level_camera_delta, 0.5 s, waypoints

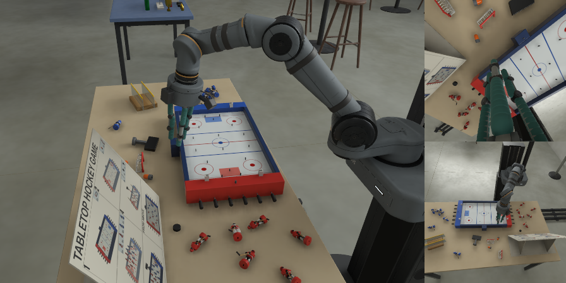R -97 587 907, -16 99 5, -21 -8 97, 29. Base. Camera 739, 1 55 83, 100 -1 0

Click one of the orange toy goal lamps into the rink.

R398601481503498511500
